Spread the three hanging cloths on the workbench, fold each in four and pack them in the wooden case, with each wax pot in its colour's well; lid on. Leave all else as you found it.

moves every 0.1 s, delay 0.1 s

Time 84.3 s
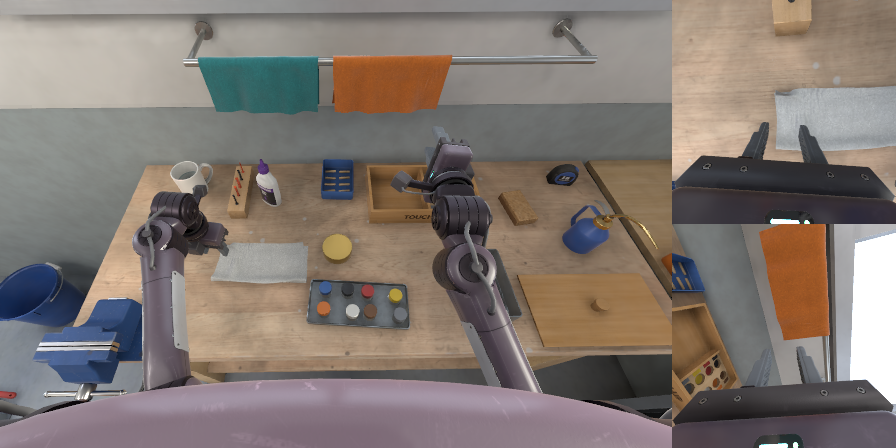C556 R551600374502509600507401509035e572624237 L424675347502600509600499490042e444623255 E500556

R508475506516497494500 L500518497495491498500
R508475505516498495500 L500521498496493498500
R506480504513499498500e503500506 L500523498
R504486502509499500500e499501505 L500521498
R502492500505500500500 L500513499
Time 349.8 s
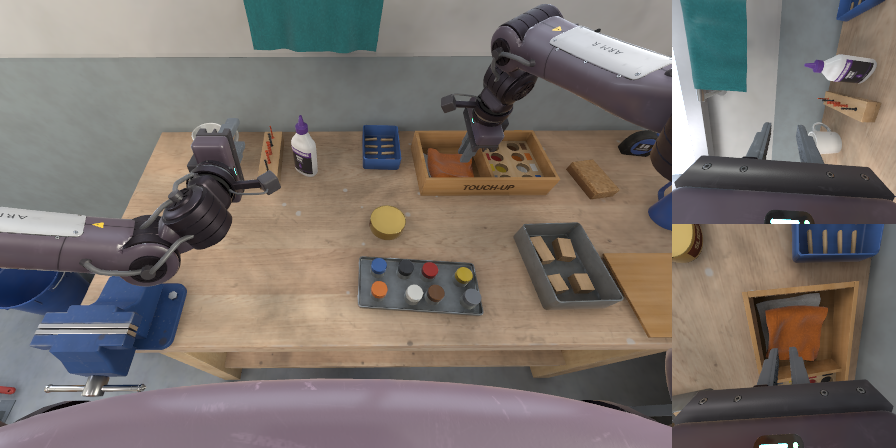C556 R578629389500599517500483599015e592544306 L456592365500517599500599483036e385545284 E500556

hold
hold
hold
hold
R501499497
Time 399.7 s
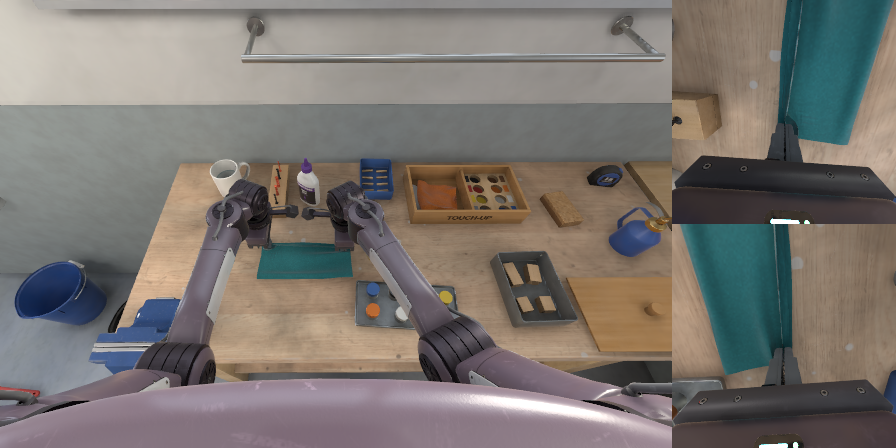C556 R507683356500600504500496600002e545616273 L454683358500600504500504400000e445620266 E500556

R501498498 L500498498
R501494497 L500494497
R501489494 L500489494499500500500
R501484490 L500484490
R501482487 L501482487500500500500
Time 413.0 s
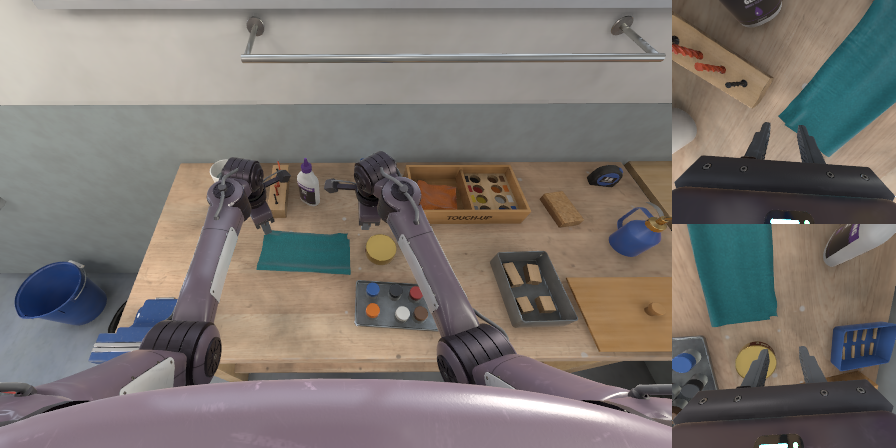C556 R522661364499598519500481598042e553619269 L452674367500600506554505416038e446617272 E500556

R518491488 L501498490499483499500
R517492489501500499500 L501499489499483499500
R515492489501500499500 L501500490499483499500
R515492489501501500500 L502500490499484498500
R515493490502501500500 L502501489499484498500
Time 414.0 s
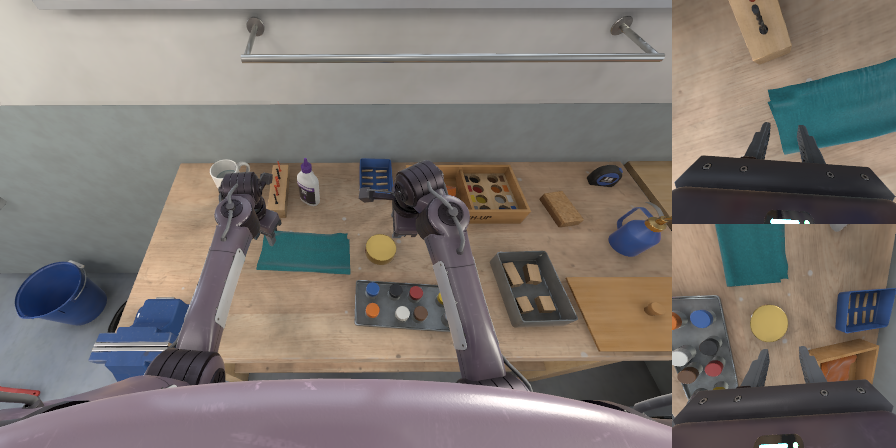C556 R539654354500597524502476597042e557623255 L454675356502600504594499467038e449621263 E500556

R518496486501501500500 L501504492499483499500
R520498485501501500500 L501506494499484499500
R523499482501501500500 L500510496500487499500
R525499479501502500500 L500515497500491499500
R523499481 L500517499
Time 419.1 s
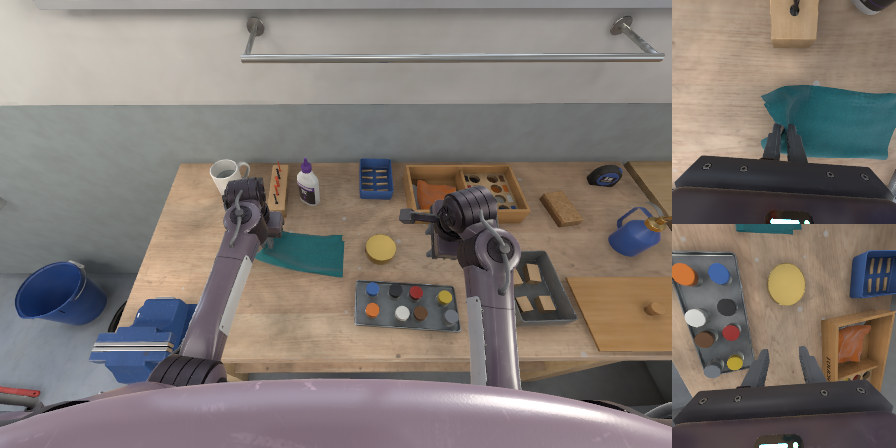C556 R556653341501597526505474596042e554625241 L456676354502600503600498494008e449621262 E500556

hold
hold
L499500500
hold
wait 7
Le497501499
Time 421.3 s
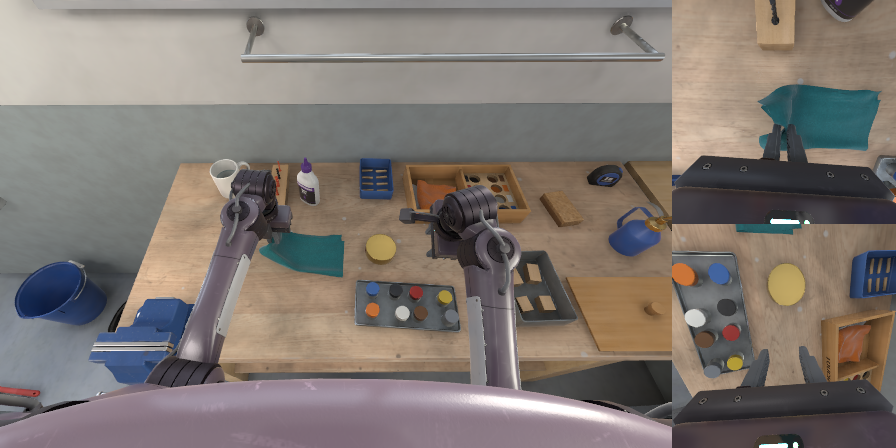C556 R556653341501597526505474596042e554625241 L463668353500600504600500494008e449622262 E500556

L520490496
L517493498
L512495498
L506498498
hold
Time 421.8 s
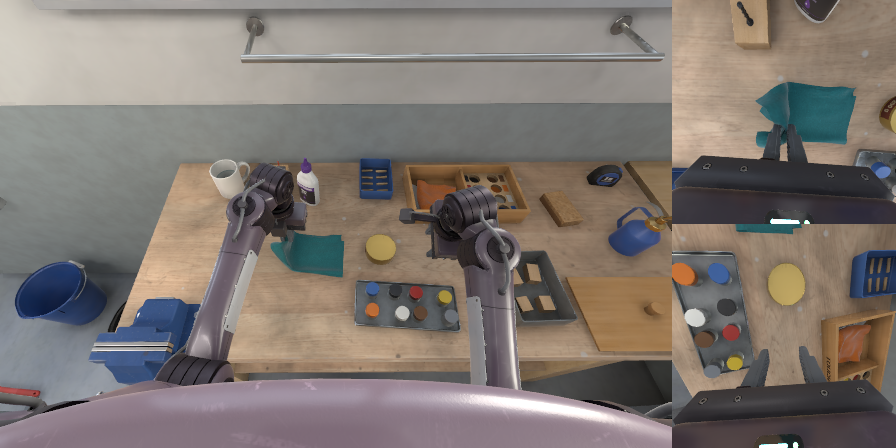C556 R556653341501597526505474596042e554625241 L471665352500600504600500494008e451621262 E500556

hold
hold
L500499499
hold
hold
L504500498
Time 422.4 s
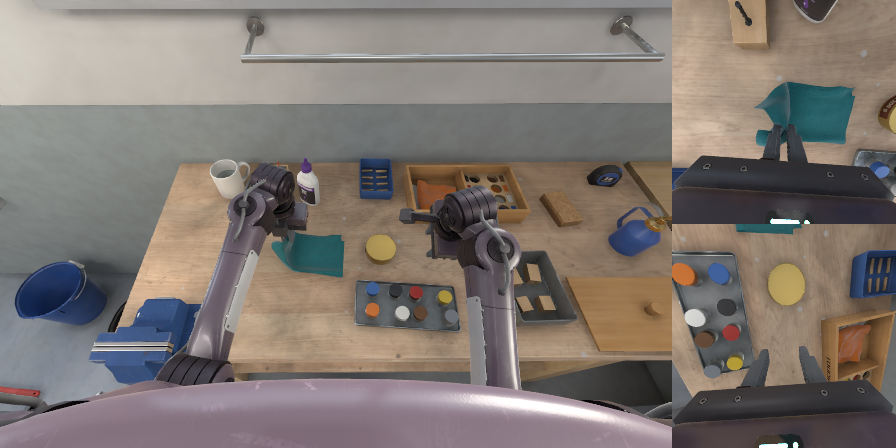C556 R556653341501597526505474596042e554625241 L471665352500600504600500494008e452621262 E500556

L509501498
L514503498
L517504497499500500500
L519506497
L520507497
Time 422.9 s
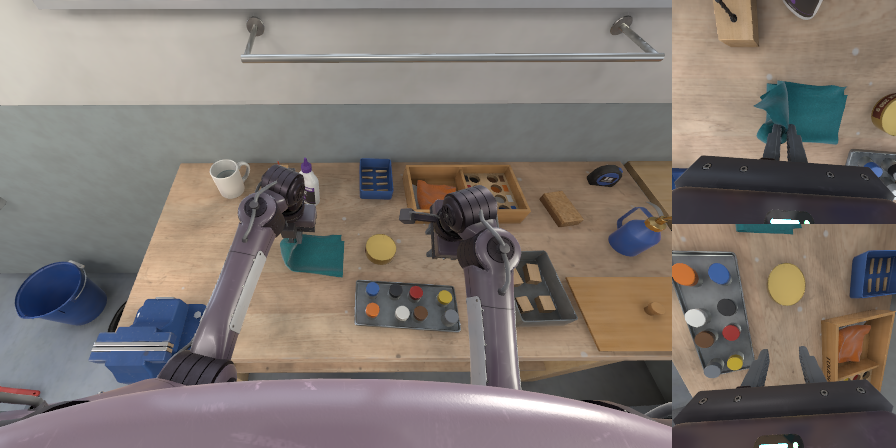C556 R556653341501597526505474596042e554625241 L478667351500600503600500494008e453621263 E500556

L519507497
L518508496
L517509497
L517511497
L516512497
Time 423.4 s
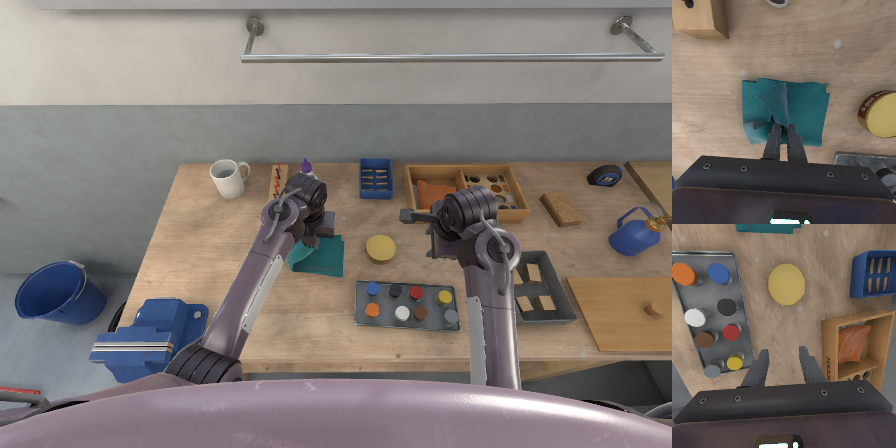C556 R556653341501597526505474596042e554625241 L488672350500600503600500494008e455620265 E500556

L515513497
L514514497
L512514497
L509512498
L506508498
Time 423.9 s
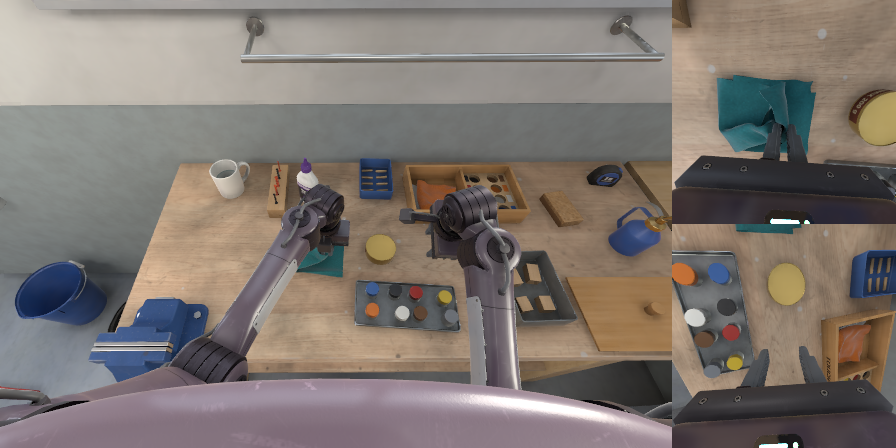C556 R556653341501597526505474596042e554625241 L496680349500600503600501494008e456619267 E500556

L503504499
hold
hold
hold
hold
L499499498501500499514
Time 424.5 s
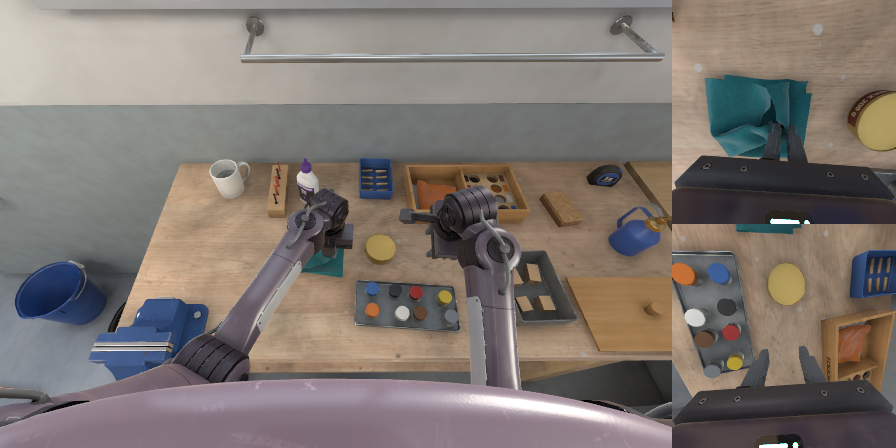C556 R556653341501597526505474596042e554625241 L497682349500600503600500494008e456619267 E500556

hold
hold
L500499499
L502499497
L504499494
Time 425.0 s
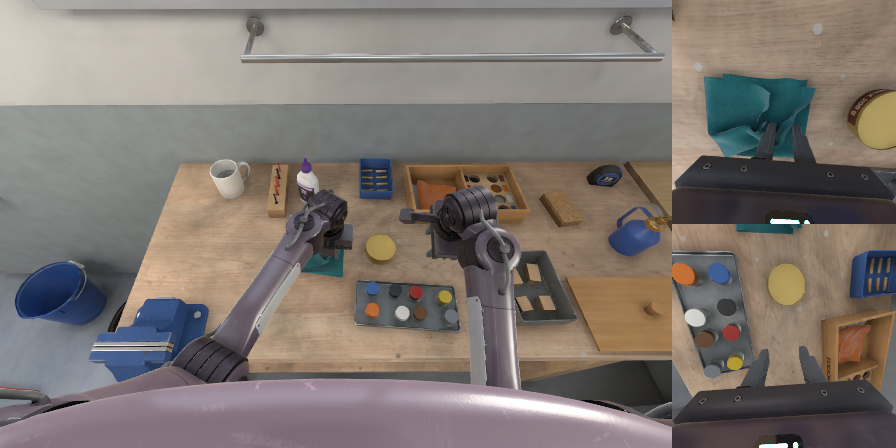C556 R556653341501597526505474596042e554625241 L498682349501600504600500494022e456619266 E500556

L504500491
L504499491
L504499491
L504500490
L504500491
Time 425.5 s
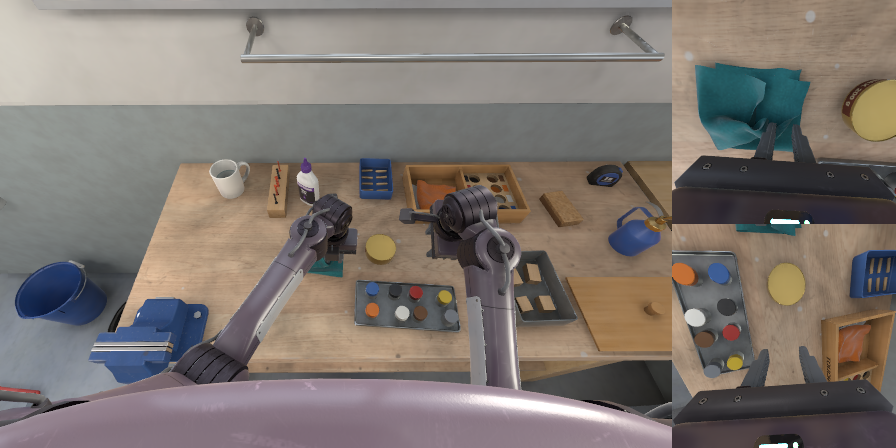C556 R556653341501597526505474596042e554625241 L500682345501600504600500494022e456620263 E500556

L504499492
L502499494
hold
hold
hold
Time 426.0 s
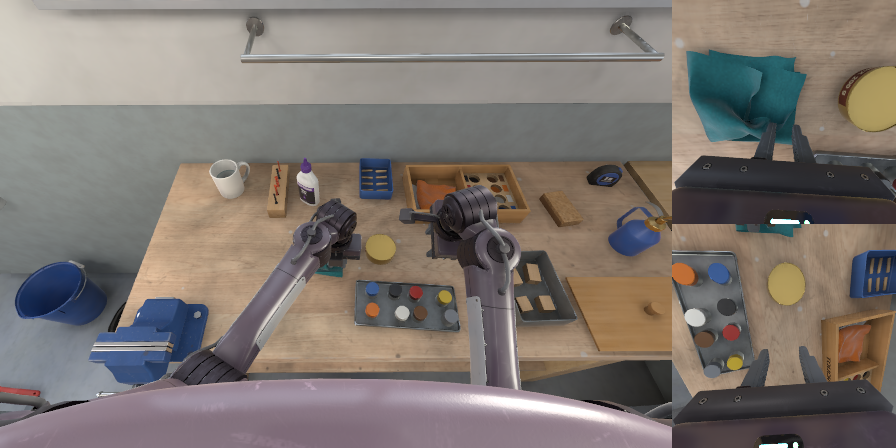C556 R556653341501597526505474596042e554625241 L502682342501600504600500494022e456621262 E500556

L500499499
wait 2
Le498498508
hold
Le498496510
L499500499e498495513
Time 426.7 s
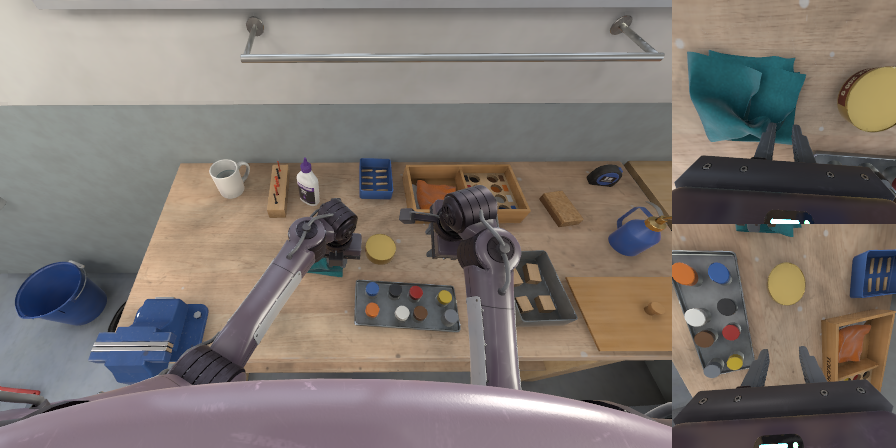C556 R556653341501597526505474596042e554625241 L502682342500600504600500494022e455620264 E500556

Le498495514
Le498495514
Le498494515
Le498493516
Le497492518
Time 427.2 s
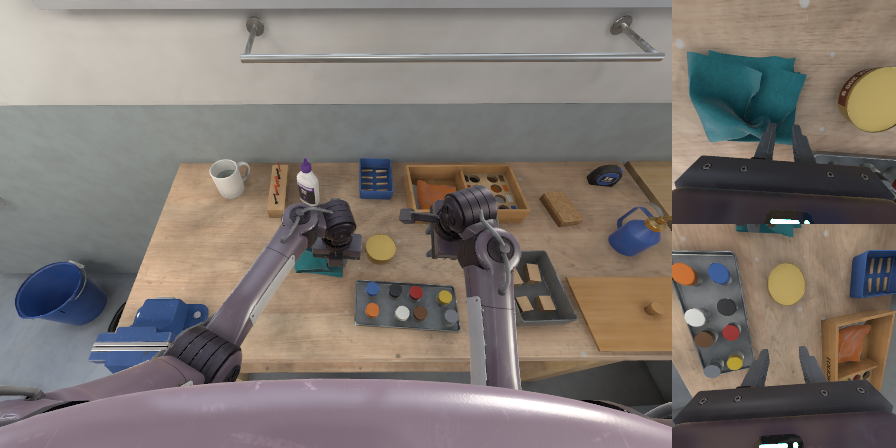C556 R556653341501597526505474596042e554625241 L502681342501600504600500494022e453617271 E500556

Re506500501 Le495490519
L501499498e497491516
L504499495499500500500e501495509
L506500493
L507499493
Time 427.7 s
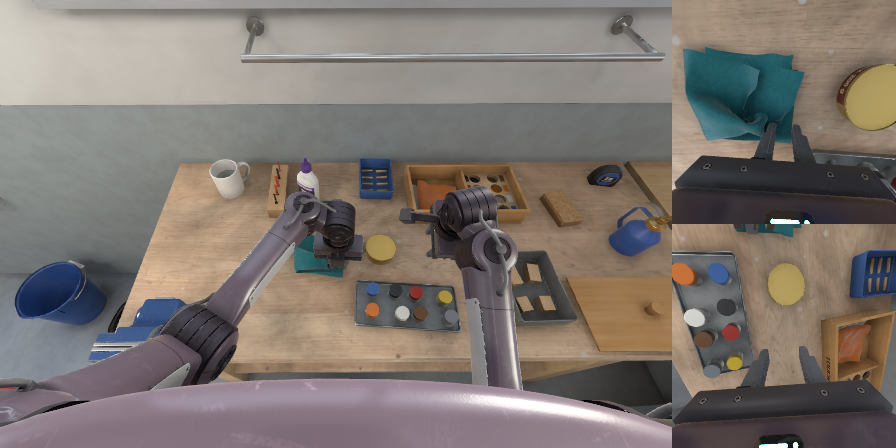C556 R556653341501597526505474596042e556625240 L504682341500600503600500494022e452615276 E500556

L507499494
L507499495
L507499495
L507500496
L507499496
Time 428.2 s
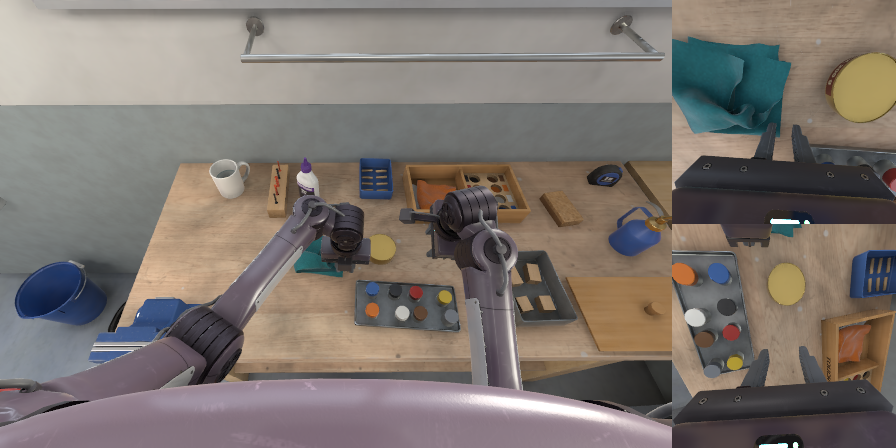C556 R556653341501597526505474596042e556625240 L508682339500600503600500494022e454615276 E500556

L506497497
L506495497
L504492498
L502488499
L499483501
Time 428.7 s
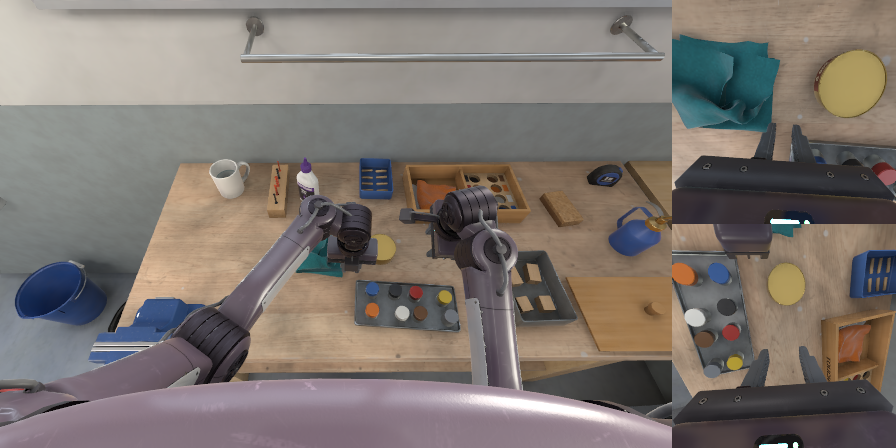C556 R556653341501597526505474596042e555625240 L511678338500600503600500494022e457615275 E500556

L499484501e508496503
L499492500
hold
hold
hold
hold
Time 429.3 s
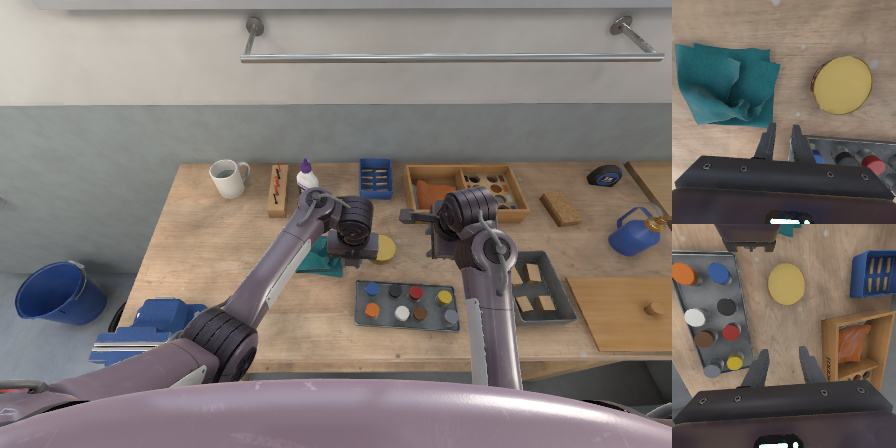C556 R556653341501597526505474596042e556625240 L511675339500600503600500494022e459614275 E500556

L500499499e497493513
Le493488522
Le491487523
L498499499e490487522
Le490485521
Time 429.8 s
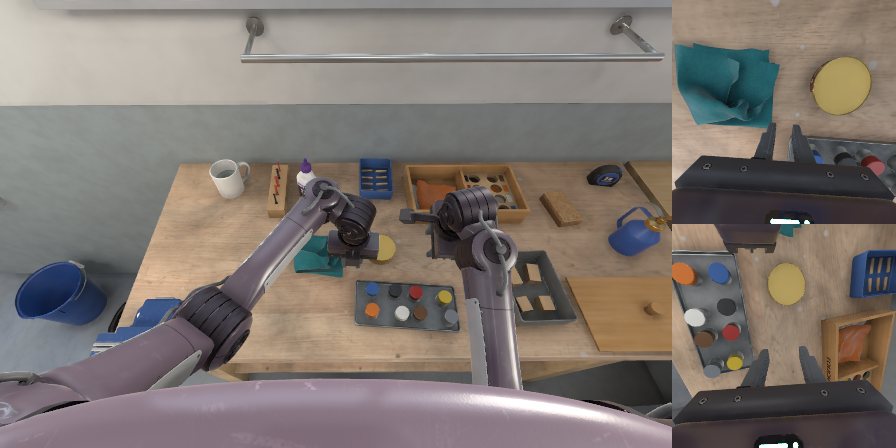C556 R556653341501597526505474596042e555625240 L511674339500600504600500494022e455609284 E500556

Le489484520
Le490484520
Le491483520
Le492482519
Le493481518
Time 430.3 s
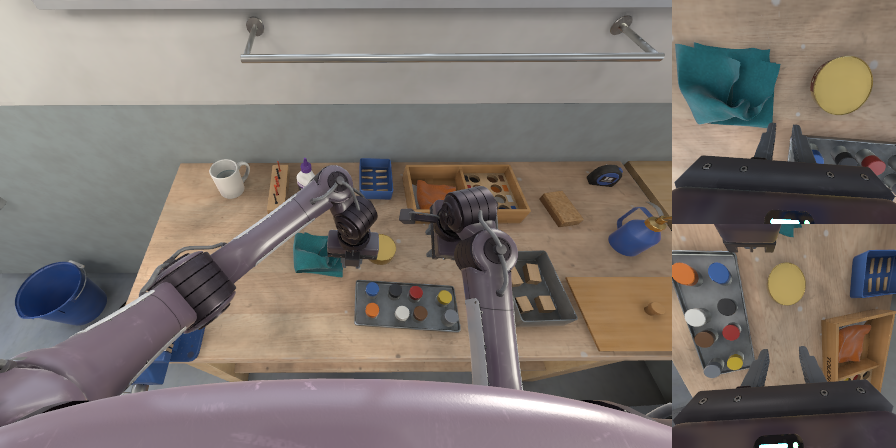C556 R556653341501597526505474596042e556625240 L511674339500600503600500494022e450601294 E500556

Le494480517
Le496479516
Le498479516
Le499478515
Le501477514
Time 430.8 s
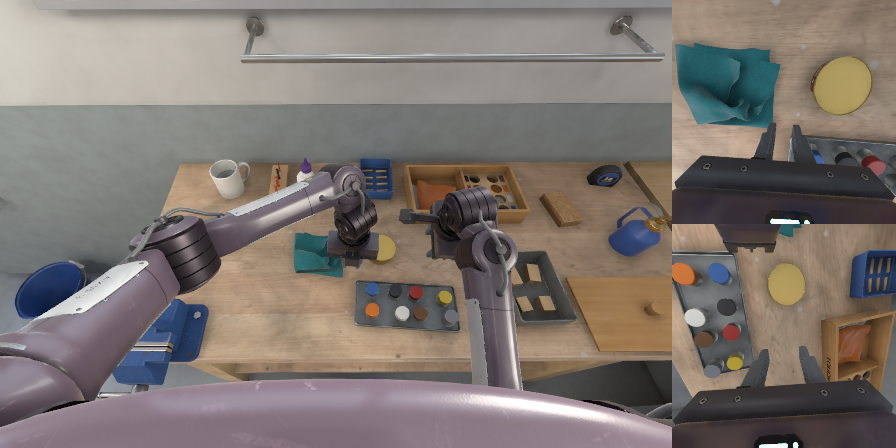C556 R556653341501597526505474596042e556625240 L511675339500600503600500494022e447590303 E500556

Le502477513
Le503476513
L494494500501500500500e497478511
L485489503e486485506
L474486505502499500500e475490503
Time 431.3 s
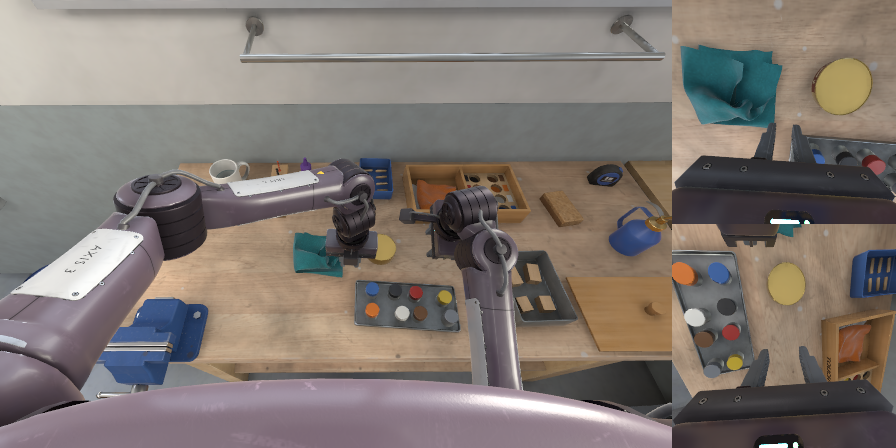C556 R556653341501597526505474596042e555625240 L508672339500600504600500494022e444578308 E500556

L465484508503499500500e466490501
L459487509503499500500
L457491509503500500500
L457495508503500500500
L457496509504500500500
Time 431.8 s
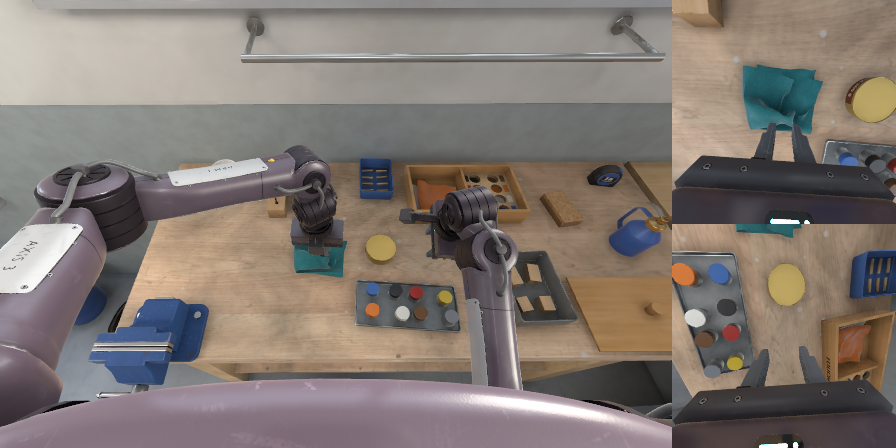C556 R556653341501597526505474596042e556625240 L487667344500599510600500495022e424574307 E500556

L457497509503500500500
L457498508503500499500
L458499508503500499500
L458500508502500500500
L465499506502500500500
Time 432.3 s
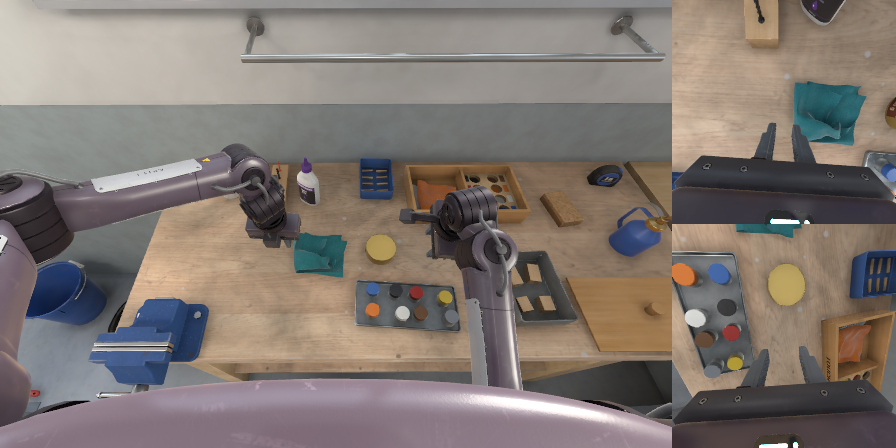C556 R556653341501597526505474596042e556625240 L463666350501599516600500495022e406572299 E500556

L475499504502500500500
L486499502
hold
hold
hold
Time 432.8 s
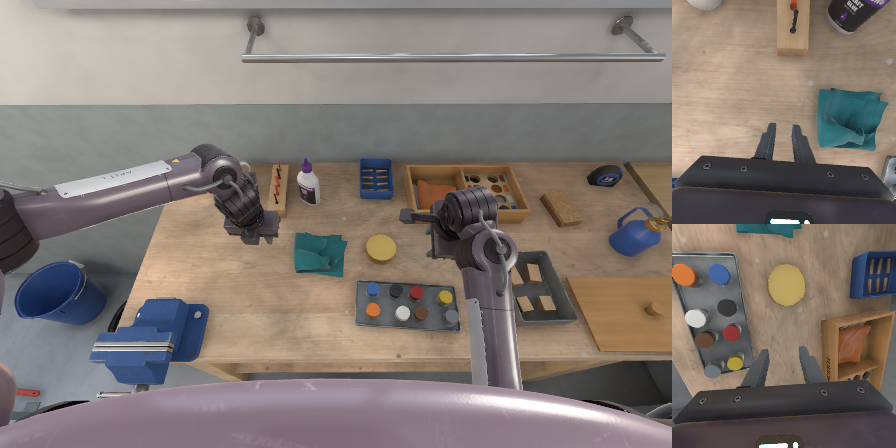C556 R556653341501597526505474596042e556625240 L456666351501598517600500495022e401571296 E500556

hold
L508500498499500500505
L518500497498499500500
L529502496497499501500
L537503495496499501500
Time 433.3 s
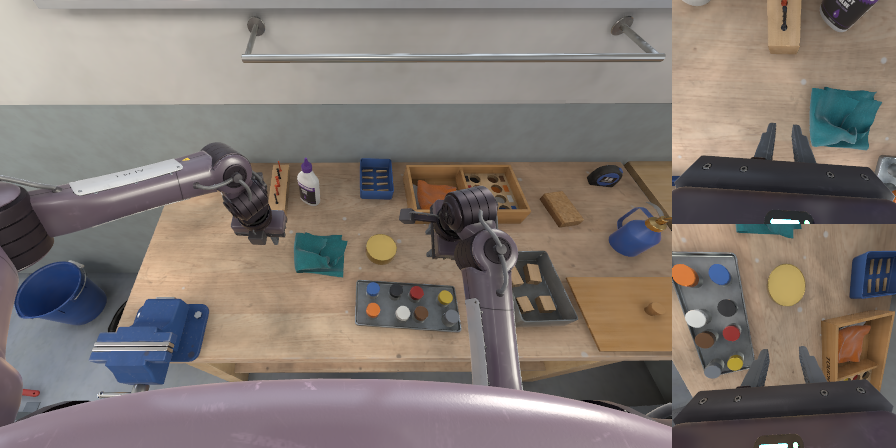C556 R556652341501597526505474596042e556625240 L465667350500599514600500496027e407572299 E500556

L540504495496499500500e535505517
L540505495496499500500
L539506494497499501500
L539508494497498500500
L537510495496498500500
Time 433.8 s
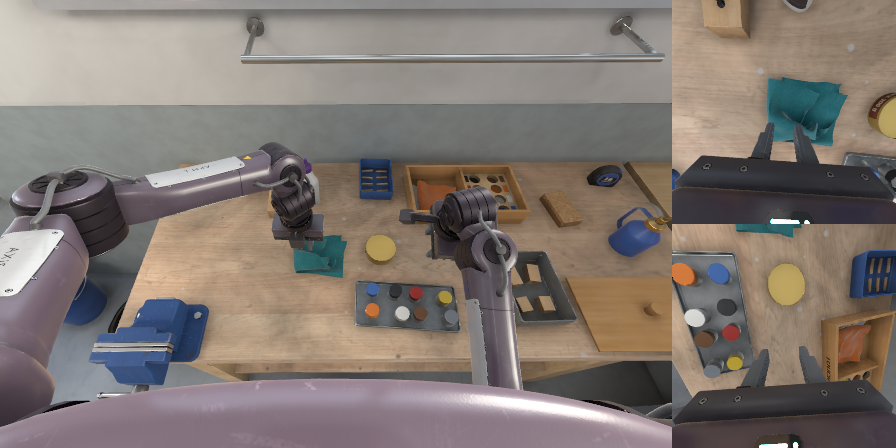C556 R556653341501597526505474596042e556625240 L485670348500600507600500498027e426577306 E500556

L533514494496498500500
L522516496
L510516497
L502510498
hold
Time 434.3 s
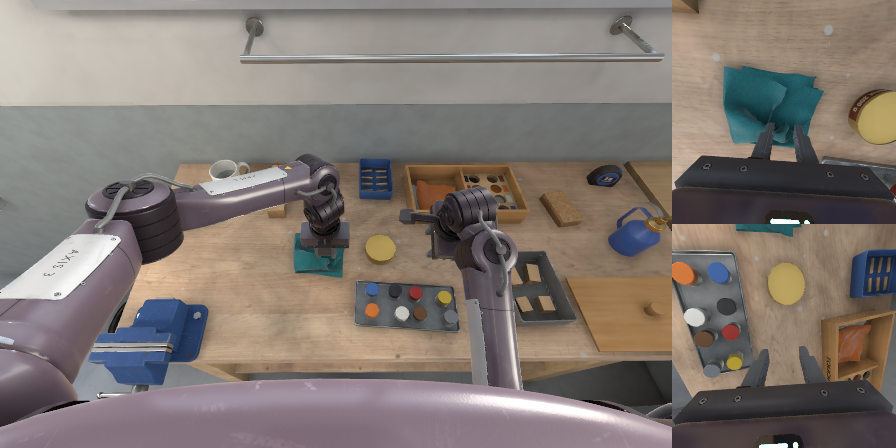C556 R556653341501597526505474596042e555625240 L495678347499600503600501500027e438581307 E500556

hold
hold
hold
L500500496
L500502493
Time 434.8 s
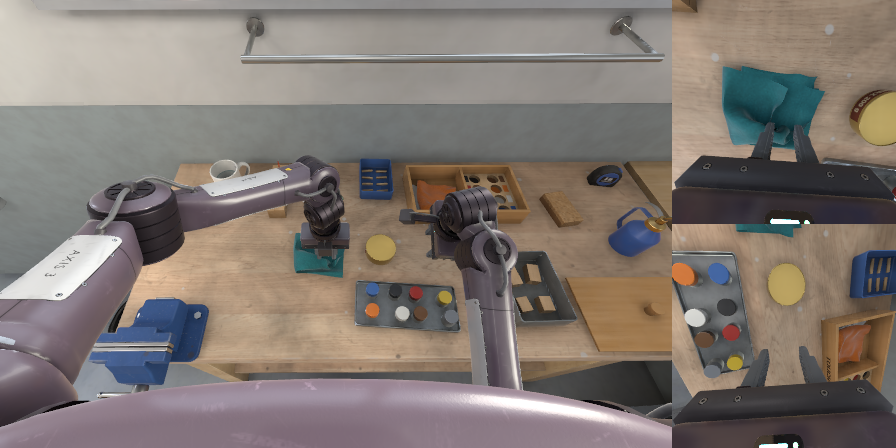C556 R556653341501597526505474596042e556625240 L495678346500600504600500500027e437581307 E500556

L499504493500500499500
L499506495
L499507497
L500506499
L500503499
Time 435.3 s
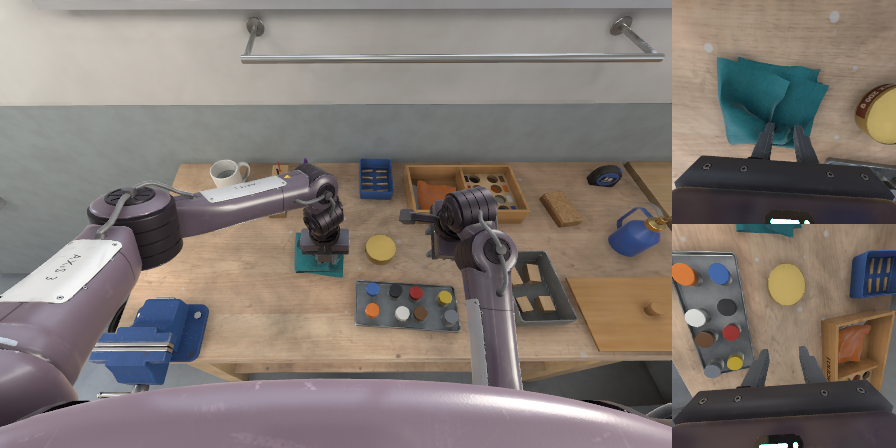C556 R556653341501597526505474596042e556625240 L495682345500600504600500500027e437583306 E500556

hold
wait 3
L499500499500500500495
hold
hold
hold
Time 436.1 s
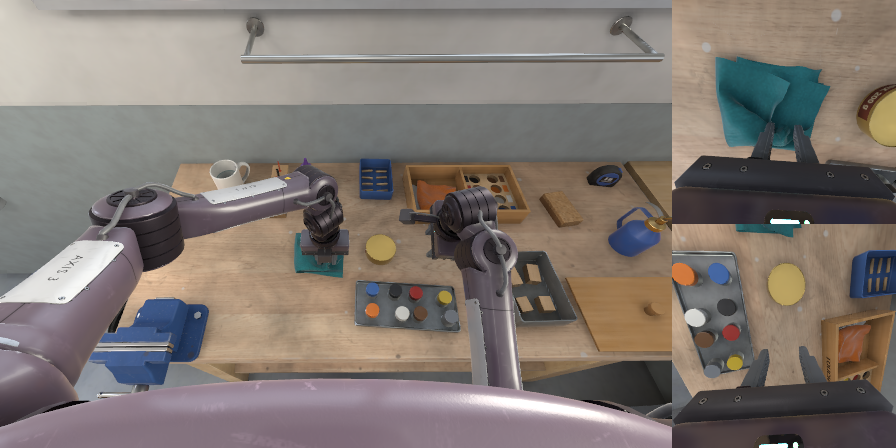C556 R556653341501597526505474596042e556625240 L495682345500600503600500500024e437583306 E500556

L500499499500500500495
hold
L500499499500500500495
hold
L499499499500500500497
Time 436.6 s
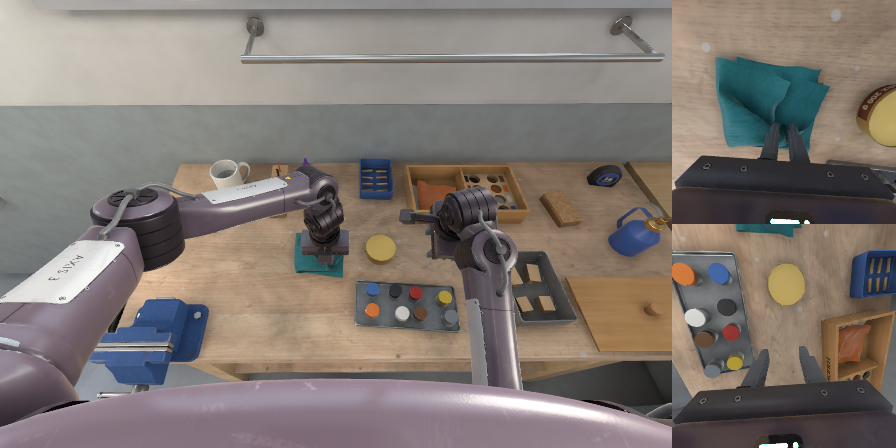C556 R556653341501597526505474596042e556625240 L495682345500600503600500500012e438583306 E500556

hold
L499499499500500500497
hold
hold
L500500498501500500497
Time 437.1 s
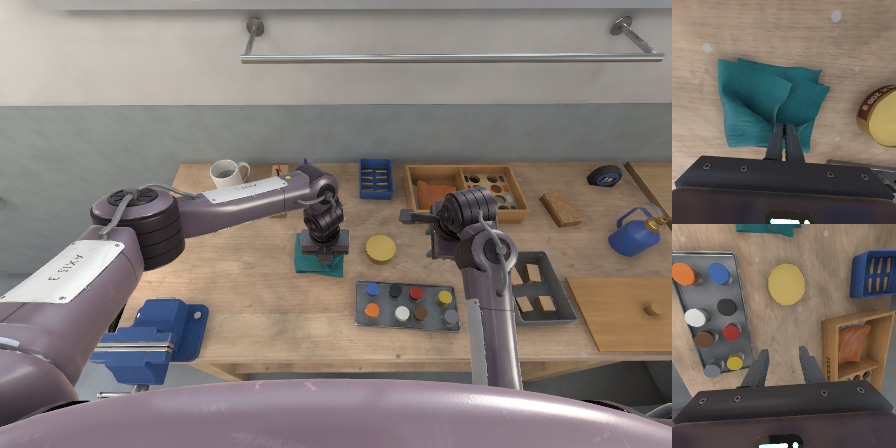C556 R556653341501597526505474596042e556625240 L495682345500600503600500500004e438583306 E500556

hold
hold
hold
L499498498e503496503
L500495498499500500505e502495503
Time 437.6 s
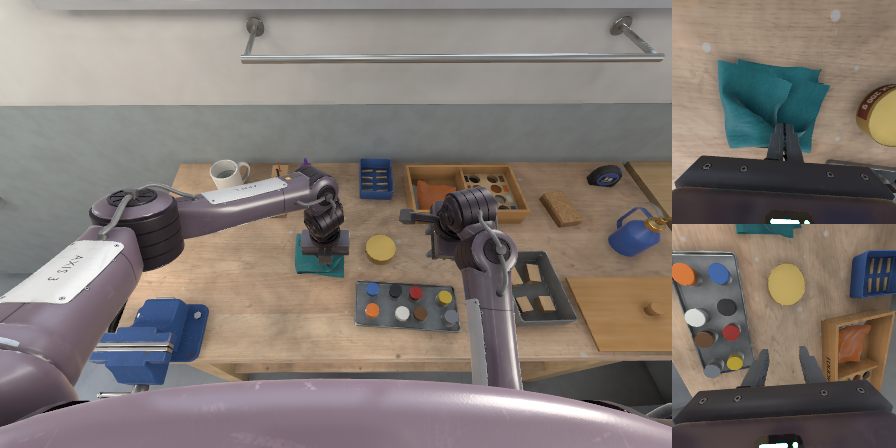C556 R556653341501597526505474596042e556625240 L495682345500600504600500500002e437583306 E500556

L501493497
L502492495
L502492494
L502492493
L503494493
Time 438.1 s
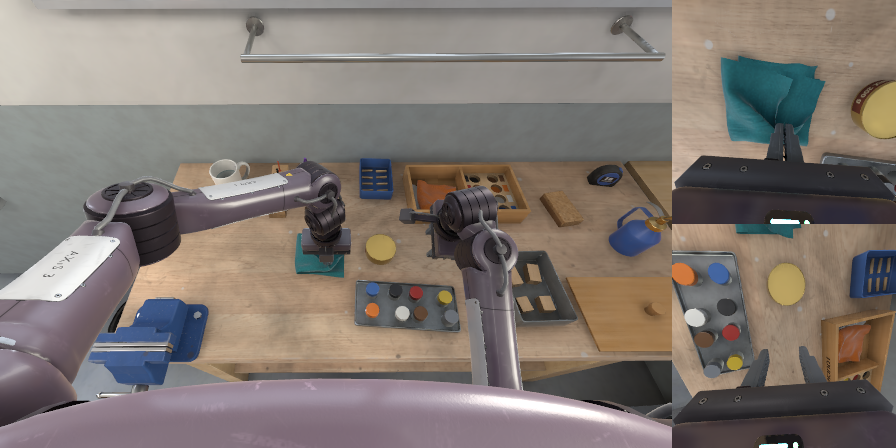C556 R556653341501597526505474596042e556625240 L496678343500600503600500500002e436581307 E500556

L504495493
L505496493
L503498495
L501499497
hold
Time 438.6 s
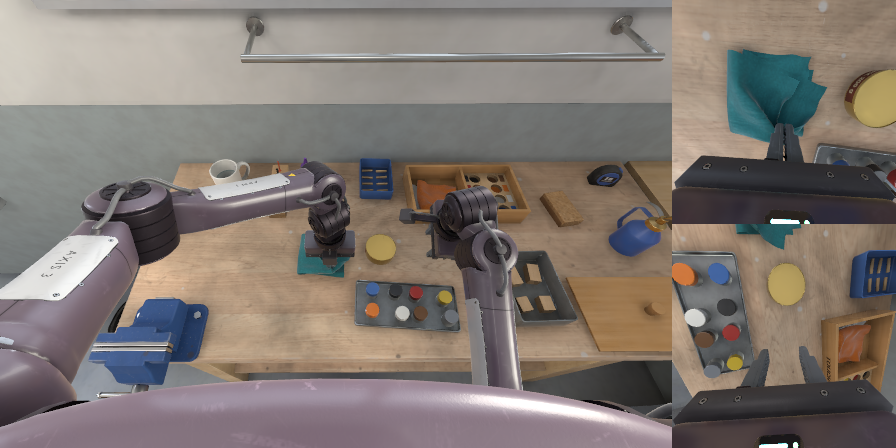C556 R556653341501597526505474596042e556625240 L498677340500600503600500500002e436581307 E500556

hold
L498499501
L496499504
L494499508
L492499511
L492496510
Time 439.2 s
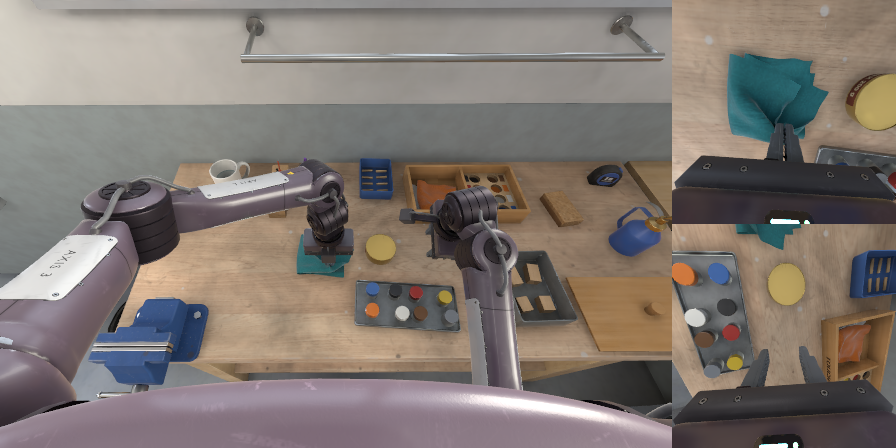C556 R556653341501597526505474596042e556625240 L496677343500600503600500500002e436581307 E500556

L492493507
L494489504
L496486501
L496486500
L496486499
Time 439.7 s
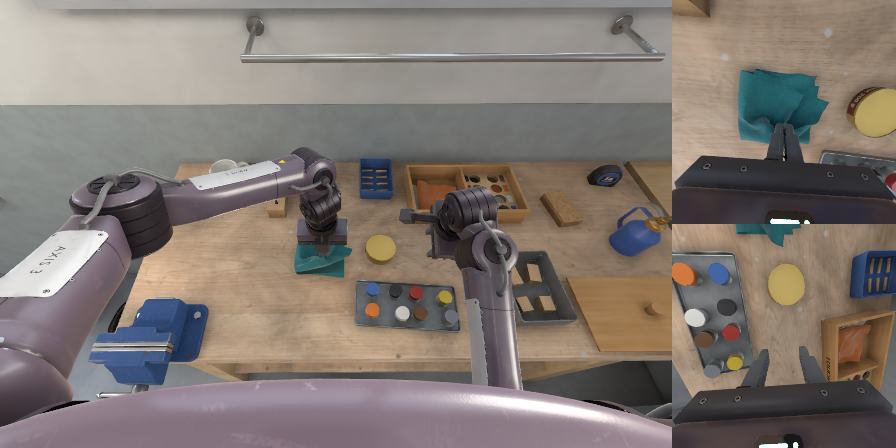C556 R556653341501597526505474596042e556625240 L493672346500600503600500500002e433578308 E500556

L497485497
L497485495
L497489495
L498492496
hold
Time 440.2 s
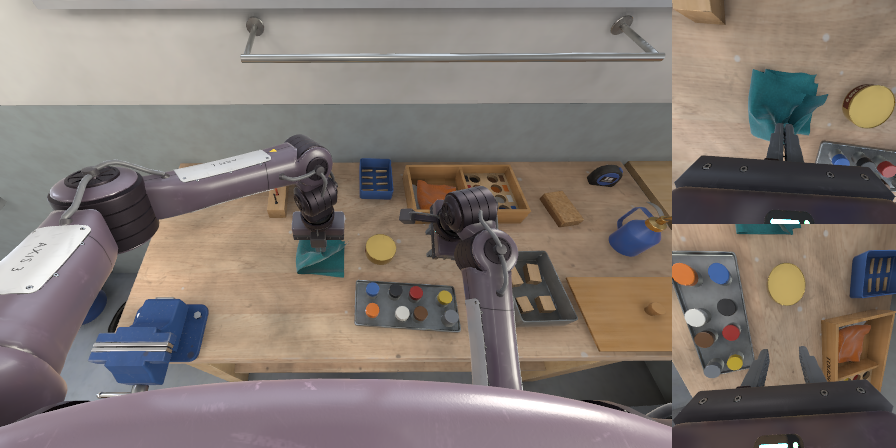C556 R556653341501597526505474596042e556625240 L492665345500600503600500500002e430576308 E500556

L499498499
hold
hold
hold
hold
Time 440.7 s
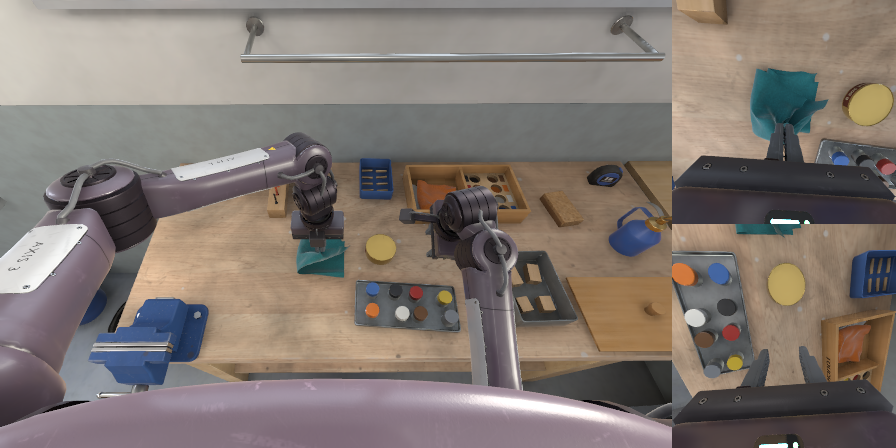C556 R556653341501597526505474596042e556625240 L491664345500600503600500500002e430575308 E500556

Re508500502
hold
Re512499502
hold
Re513500505
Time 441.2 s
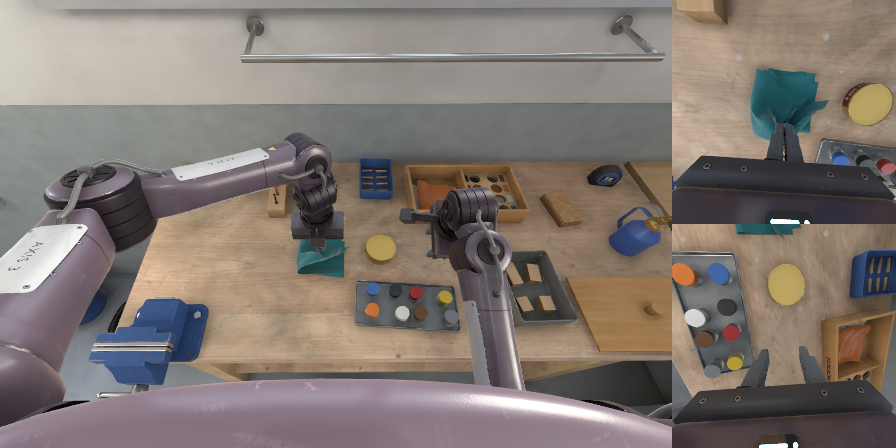C556 R556653341501597526505474596042e560625240 L491664345500600503600500500002e430576308 E500556

hold
Re512499508 L500499499
Re513498511
Re512498511
Re510498512
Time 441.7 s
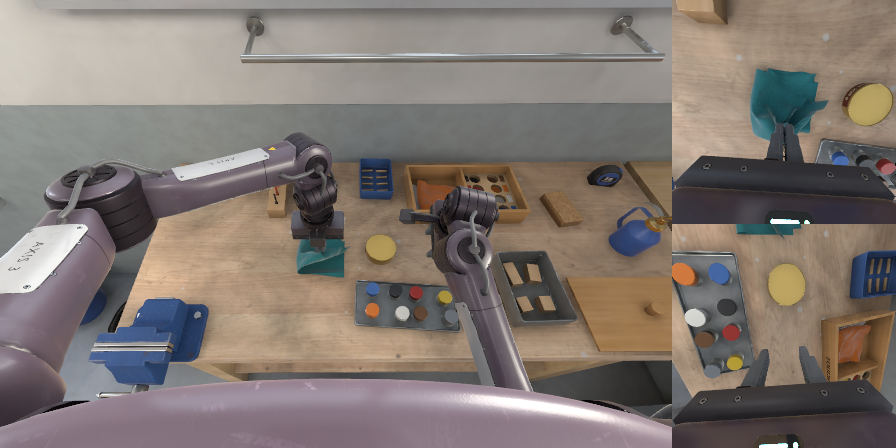C556 R556653341501596526505474596042e567624243 L492664345500600503600500500002e430576308 E500556

Re510498513
Re511497514
Re511496515
Re511496517
Re512495518
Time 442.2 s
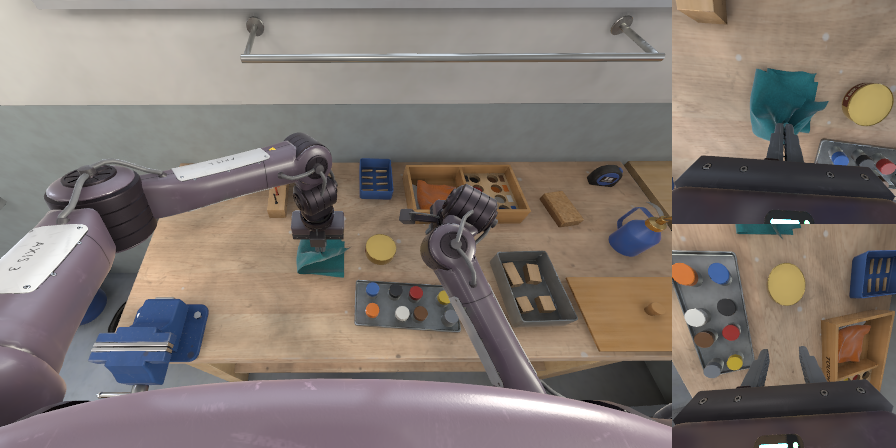C556 R556653341501596526505474596042e573623249 L492664345500600503600500500002e430576308 E500556

Re512494518
hold
hold
hold
hold
L498499501
